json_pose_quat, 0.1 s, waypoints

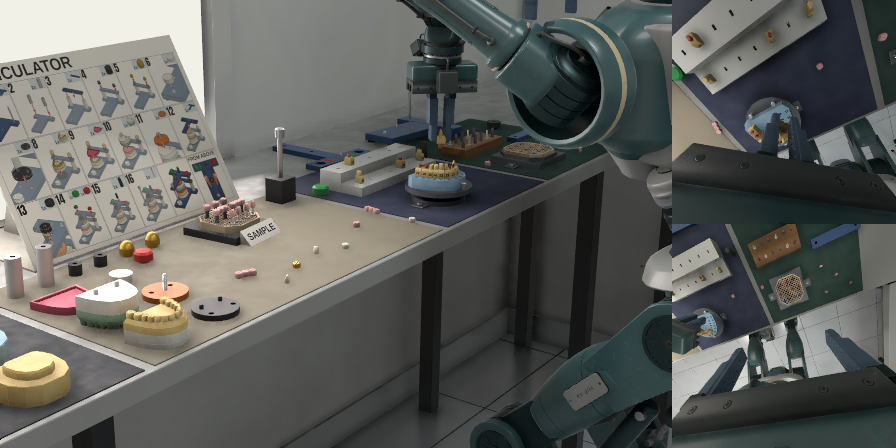R 325 -135 291, 0 0 -100, 0 -100 0, 110. L 367 110 102, 0 1 -100, -58 -82 0, 13. Base. Camera -822 1534 553, 67 -67 -31, -70 -71 0
{"right": {"position": [0.325, -0.135, 0.291], "rotation": [0.000, -1.000, 0.001, 0.000], "gripper": 0.110}, "left": {"position": [0.367, 0.110, 0.102], "rotation": [0.003, -0.953, 0.302, 0.000], "gripper": 0.013}, "base": [0.000, 0.000, 0.000]}

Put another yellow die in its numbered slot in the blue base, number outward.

{"right": {"position": [0.325, -0.136, 0.291]}, "left": {"position": [0.334, 0.120, 0.091], "rotation": [0.003, -0.976, 0.217, 0.001], "gripper": 0.008}, "base": [0.000, 0.000, 0.001]}
